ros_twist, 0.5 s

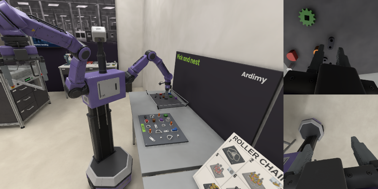R 350 -471 1369, 0 0 -100, 0 -100 0, 94. L 238 668 944, 0 -1 -100, 61 -80 1, 32. Base. Camera 996 -501 1515, -65 65 -39, 70 71 1

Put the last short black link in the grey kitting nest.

right_twist: {linear: {x: 0.000, y: 0.000, z: 0.000}, angular: {x: 0.00, y: 0.00, z: 0.00}}
right_gripper: {position: 0.094}
left_twist: {linear: {x: -0.001, y: -0.001, z: -0.074}, angular: {x: 0.00, y: 0.00, z: 0.02}}
left_gripper: {position: 0.032}
cmd_vel: {linear: {x: 0.000, y: 0.000}, angular: {z: 0.000}}
